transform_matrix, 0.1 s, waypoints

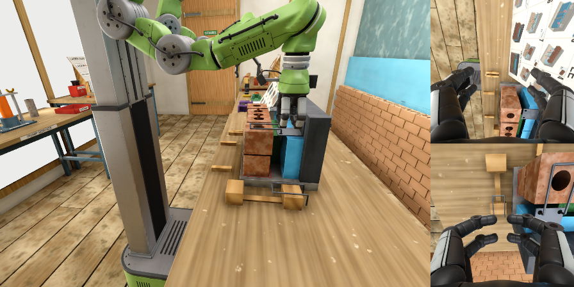R 497 -235 978, -2 2 -100, 0 100 2, 14, tips 18 -15 130, 18 15 131, -18 15 131, -18 -15 131. L 372 440 1050, 0 0 -100, 100 3 0, 98, tips 18 57 146, 18 -57 146, -18 -56 147, -18 57 146. Base. Camera 398 -790 1167, -16 90 -40, 99 16 -3
right matrix: -1.000 0.001 -0.016 0.497 0.001 1.000 0.021 -0.235 0.016 0.021 -1.000 0.978; gripper: 0.014; thumb: 0.018 -0.015 0.130; index: 0.018 0.015 0.131; middle: -0.018 0.015 0.131; ring: -0.018 -0.015 0.131
left matrix: -0.032 0.999 -0.003 0.372 0.999 0.032 0.003 0.440 0.003 -0.003 -1.000 1.050; gripper: 0.098; thumb: 0.018 0.057 0.146; index: 0.018 -0.057 0.146; middle: -0.018 -0.056 0.147; ring: -0.018 0.057 0.146
base: 0.000 0.000 0.000

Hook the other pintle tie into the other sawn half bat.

right matrix: -1.000 0.001 -0.022 0.499 0.001 1.000 0.026 -0.236 0.022 0.026 -0.999 0.976; ring: -0.018 -0.016 0.131
left matrix: -0.033 0.999 -0.004 0.375 0.999 0.033 0.002 0.439 0.002 -0.004 -1.000 1.050; index: 0.018 -0.056 0.147
base: 0.028 -0.016 0.000
